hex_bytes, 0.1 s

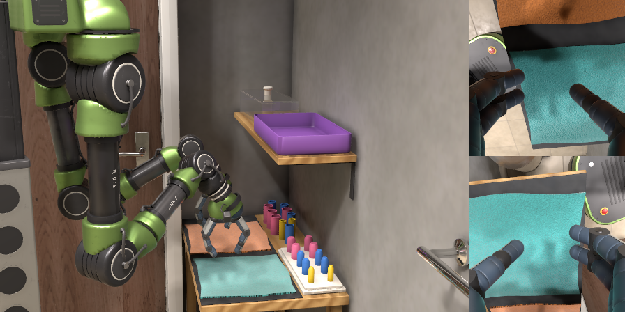R -21 617 1472, 0 100 0, -99 0 -16, 47, tips 0 -33 146, 12 31 147, -12 31 147. L -52 616 1660, 0 100 0, 100 0 -5, 46, tips 0 33 146, 12 -31 146, -12 -31 146. Base. Camera 1480, 0 24 97, 100 0 0

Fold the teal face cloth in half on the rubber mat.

8047AC816800800800A18800800800800800800800800800802853820800800800A11800800800800800800800800800800800800
